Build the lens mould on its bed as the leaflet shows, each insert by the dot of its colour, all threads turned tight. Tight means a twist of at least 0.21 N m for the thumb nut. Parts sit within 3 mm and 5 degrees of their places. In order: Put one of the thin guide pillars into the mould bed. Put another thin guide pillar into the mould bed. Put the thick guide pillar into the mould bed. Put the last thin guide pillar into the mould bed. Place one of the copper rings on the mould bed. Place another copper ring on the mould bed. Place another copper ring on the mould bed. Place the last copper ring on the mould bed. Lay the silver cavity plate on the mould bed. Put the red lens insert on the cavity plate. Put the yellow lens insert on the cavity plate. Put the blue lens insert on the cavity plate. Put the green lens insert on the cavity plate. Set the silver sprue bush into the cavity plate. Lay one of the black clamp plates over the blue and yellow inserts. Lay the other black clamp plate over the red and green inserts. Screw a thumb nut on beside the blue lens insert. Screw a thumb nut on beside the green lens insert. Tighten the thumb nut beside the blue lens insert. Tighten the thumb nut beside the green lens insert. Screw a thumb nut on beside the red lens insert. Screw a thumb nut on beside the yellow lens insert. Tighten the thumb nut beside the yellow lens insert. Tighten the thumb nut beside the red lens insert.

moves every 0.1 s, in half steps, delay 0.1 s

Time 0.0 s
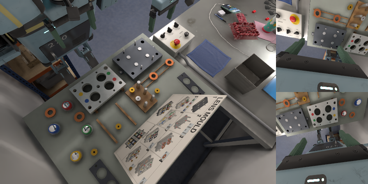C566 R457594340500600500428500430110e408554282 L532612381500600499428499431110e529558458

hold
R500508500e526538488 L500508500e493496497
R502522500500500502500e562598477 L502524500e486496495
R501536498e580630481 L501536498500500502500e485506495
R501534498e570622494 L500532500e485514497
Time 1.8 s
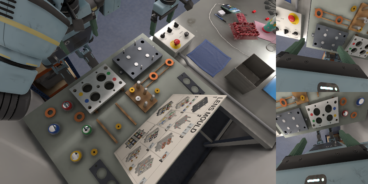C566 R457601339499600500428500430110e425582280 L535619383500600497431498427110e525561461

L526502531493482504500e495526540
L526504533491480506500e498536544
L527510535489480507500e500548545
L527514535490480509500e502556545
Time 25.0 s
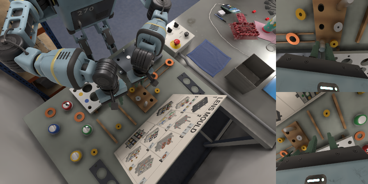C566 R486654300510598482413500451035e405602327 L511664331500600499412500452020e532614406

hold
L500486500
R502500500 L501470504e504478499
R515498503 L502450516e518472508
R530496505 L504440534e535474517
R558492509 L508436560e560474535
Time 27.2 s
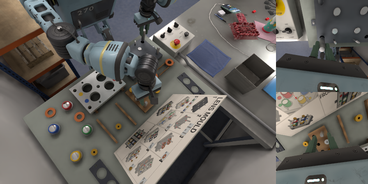C566 R519654305510598482413500451035e442603343 L518653406500600499412500452020e575610457

hold
hold
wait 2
R500510500 L500506500
R502520501 L500512500
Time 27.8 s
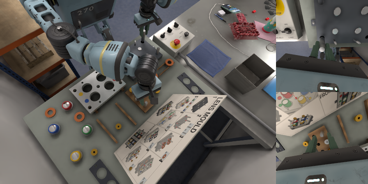C566 R519654305510598482413500451035e442603343 L518654406500600499412500452020e575610457

R502534501 L500514500
R502544500 L500514500
R500542500 L498516500
R500530500500500498472 L498520500
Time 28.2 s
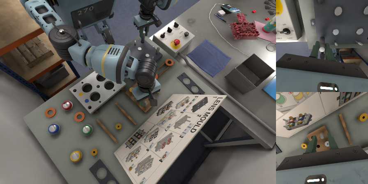C566 R520661305510598482413500451035e442606343 L519657406500600500412500452020e575612457

R500514500 L500522500
L500520500
L500512500
hold
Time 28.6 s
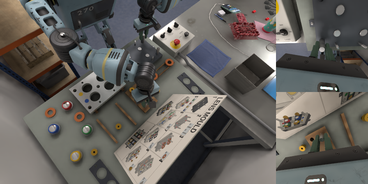C566 R520665305511598482413500451015e442608343 L518662406500600500412500452020e575615457

hold
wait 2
L500502500500500500514
hold
L500500500
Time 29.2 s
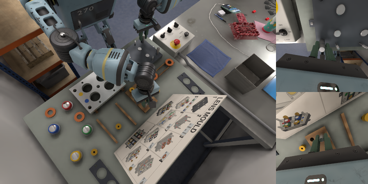C566 R520665305511598482413500451015e442608343 L518662406501600499412500452028e575615457

hold
R500492500 L500492500
R500478500 L501478498
R497460505 L508462492500500500529
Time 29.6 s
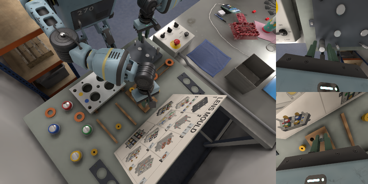C566 R520665305511598482413500451015e442608343 L518662406500600500412500452034e575615457

R491442514 L521448483
R482440535 L538450469
R470452558 L557464452
R460466575 L572480438
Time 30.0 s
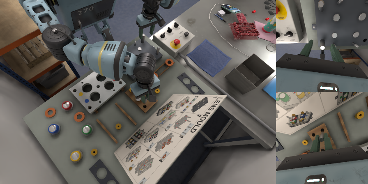C566 R518654309511598481413501451015e437602340 L523652402500600499412500452064e576610457

R451478589 L580494430e498494490
R446490601 L586504427e493496481
R443500608 L589518424500500500500e493504477
R442504610 L586532427
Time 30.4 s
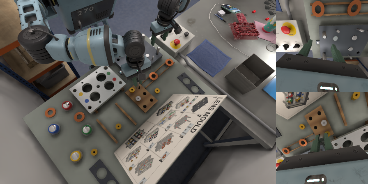C566 R507649328511598481413500451015e424598334 L540649387500600500412500452063e575609455

R440508611e473490492 L572542440
R442504610e480484494 L555542452500500498500
R444506610 L532540472
R446506603 L513534487
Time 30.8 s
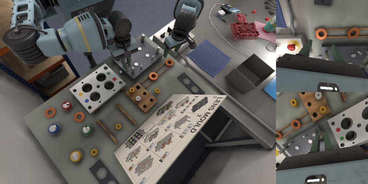C566 R494649351511598481413501451015e417595331 L556657374499600501412500452063e573612449

R455506587 L503524495
R466508565 L500514500
R480516539
R492522518
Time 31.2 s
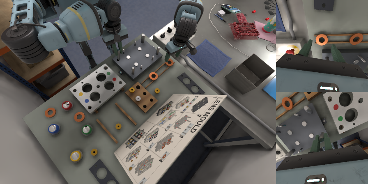C566 R484651370511598481413501451015e418594332 L558662372500600500412500452063e572614448

R497518507
R500510502
L500500500
hold
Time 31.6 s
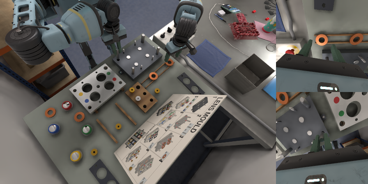C566 R483654372511598482413501451015e419596332 L558662372500600500412500452063e572614448

R500500500
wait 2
R500506500 L500508500
R500514500 L500520500
R500516500500500502500 L500534502
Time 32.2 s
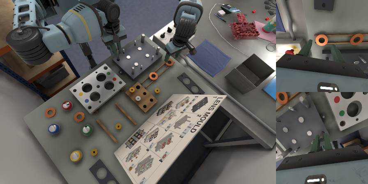C566 R483655372511598482413501451015e419597332 L558664372500600500412500452063e572615448

R500514500 L500542502
R500516500 L500538500e499510502
R500520500 L500528500500500500475
R500522500 L500514500
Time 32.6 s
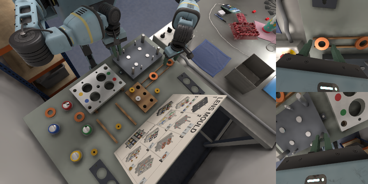C566 R483659372510598482413500451015e420599332 L558671372500600500413500452063e572618448

R500522500
R500512500
hold
hold
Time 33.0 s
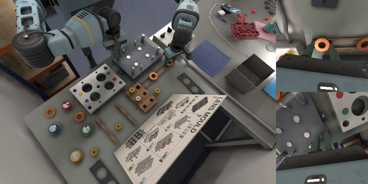C566 R483663372510598482413500451015e420601331 L558673372500600500412500452047e572619448

hold
hold
R500502500500500500515
hold
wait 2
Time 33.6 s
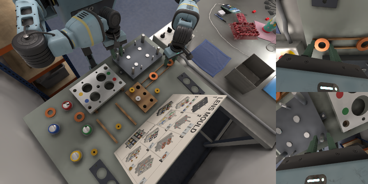C566 R483663372510598482413500451030e420601331 L558673372500600500413500452046e572619448

R500492500 L500492500
R500476500 L500476500
R495458495500500500533 L491456504
R484446485 L476440510
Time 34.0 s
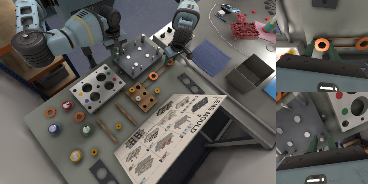C566 R483661372510598482413500451030e420600331 L558671372500600500412500452046e572618448

R464452469502500501500 L455426519
R443470448e417486480 L437416527
R426488429505500503500e390498478 L419426533e500464498
R413500418507500504500e373512484 L405454541e499474496
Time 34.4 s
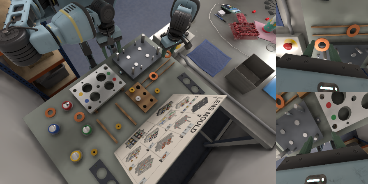C566 R476651365510598483413500451063e408595329 L549655376500600500412500452046e573612449

R408508413507500504500e367520494 L394486545
R406514413505500505500e372522505 L390516548
R408514413505500503500 L399532544
R407518411505500505500 L418544536
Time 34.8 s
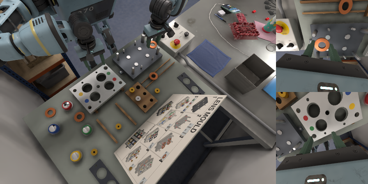C566 R456652347507599488413500451063e380599327 L527651386501600500412500452046e572609447

R407518411505502505500 L446548523
R408518413505502505500 L472550513
R408516415505500505500e422512535 L489540505
R408516413507500503500e432508536 L496524501
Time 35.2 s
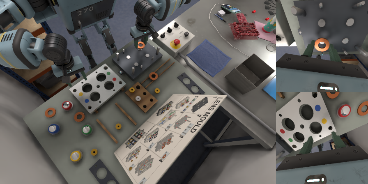C566 R436656327504600493412500452063e357605333 L514661391500600500413500452046e570614444

R408516413507500503500e446510531 L500510500
R408518413505500505500e459508526
R416518421503500505500
R429512432503500503500
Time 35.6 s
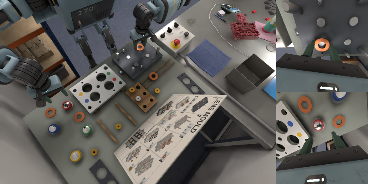C566 R416660308502600498413500452063e344607340 L514665391500600501412500452046e570616444

R450516452
R471522472500500502500
R489522488 L500500500
R497516497
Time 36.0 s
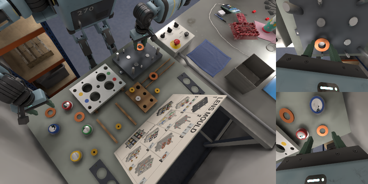C566 R404664297500600500412500452063e342608342 L514664391500600500412500452046e570616444

R502508500
R502504500
hold
hold
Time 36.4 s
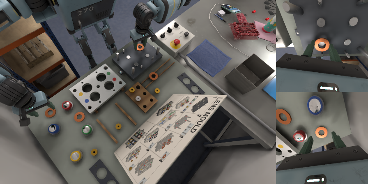C566 R404666296500600500413500452063e342609342 L514664391500600500412500452046e570616444

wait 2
R500508502 L500506500
R501518504502498500500 L500512502
R501534504 L500512502
R501542504 L500510500
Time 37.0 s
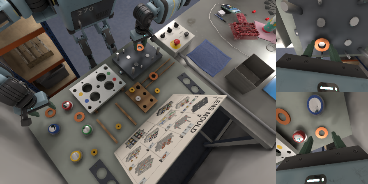C566 R404668297500600500413500451063e342609342 L514666391500600500412500452046e570617444

R500540502 L500512500
R500530500 L500510500
R500516500 L500506500
hold
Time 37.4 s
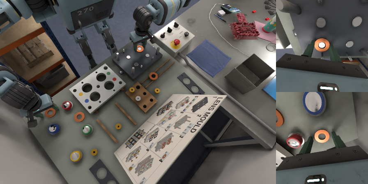C566 R404676297500600501413500451063e342611342 L514668391500600500412500452046e570618444

hold
R500498500500500498475
hold
R500500500
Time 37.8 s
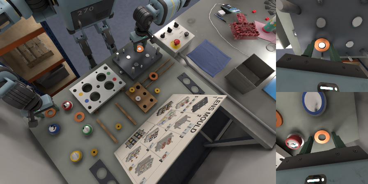C566 R404677297500600500413501451055e342611342 L514668391500600500412500452046e570618444

hold
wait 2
L500502500500500500512
hold
hold
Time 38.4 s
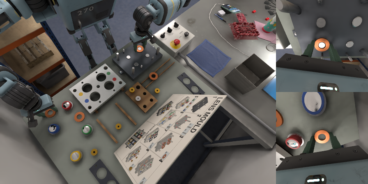C566 R404677297501600500413501451047e342611342 L514668391500600500412500452046e570618444

hold
R500492500 L500494500
R502476501 L502482500
R512456509500502500500 L508466492500500500505
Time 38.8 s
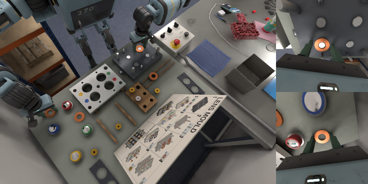C566 R404676297501600500413501451047e342611342 L514668391500600500412500452058e570618444

R528442522 L518454479
R549444542500504500500e516480488 L531450464
R574460563500506500500 L547448446
R590474576500506502500 L560454431
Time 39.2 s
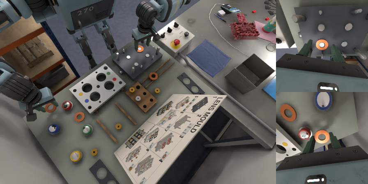C566 R410665303501600500412501453047e343608341 L518659387500600500412500452063e570614443

R599478582502508500500 L569466418e486474475
R600480584502508500500 L570484420e486482477
R600480584500508500500 L563500428498500499500e483492471
R600480584500508500500 L550510443
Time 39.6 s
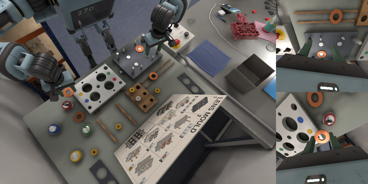C566 R431660320500600500409500458047e355606334 L532651371499600501412500452063e567609438

R602478585501508498500e596480469 L538510458
R602480585501508498500e605476475 L523510474
R600480585500508500500e615478481 L511508487
R600480585500508500500e621480490 L505504495
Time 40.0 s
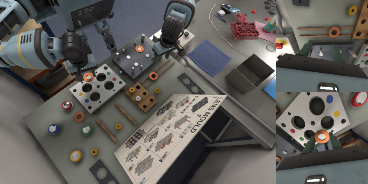C566 R452656339500600500407500463047e376601328 L540653361500600500412500452063e565609434

R602480585502508500500e623482500 L501502498
R602478583501508498500e622480511
R600480584500508498500e620478521
R595490582500508498500
